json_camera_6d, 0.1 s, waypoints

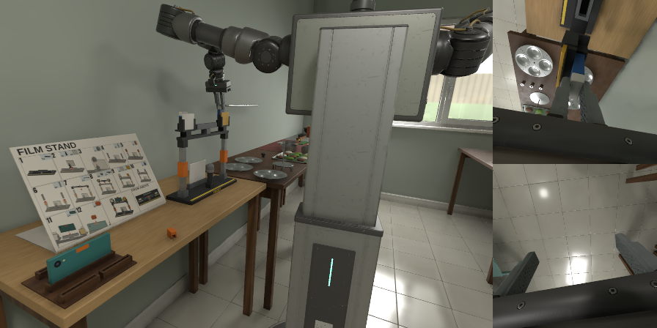R 704 -208 1218, -4 97 23, -95 -11 30, 110. L -122 -275 1312, 8 88 46, -90 -13 41, 15. Camera 417, 4 -97 -23
{"right": {"position": [0.704, -0.208, 1.218], "rotation": [-0.320, 0.204, -0.925, -0.946, -0.115, 0.302], "gripper": 0.110}, "left": {"position": [-0.122, -0.275, 1.312], "rotation": [-0.421, 0.453, -0.786, -0.903, -0.130, 0.409], "gripper": 0.015}}

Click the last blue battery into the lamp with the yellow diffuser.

{"right": {"position": [0.704, -0.207, 1.218], "rotation": [-0.317, 0.204, -0.926, -0.947, -0.114, 0.299], "gripper": 0.110}, "left": {"position": [-0.123, -0.267, 1.313], "rotation": [-0.418, 0.456, -0.786, -0.905, -0.132, 0.405], "gripper": 0.000}}
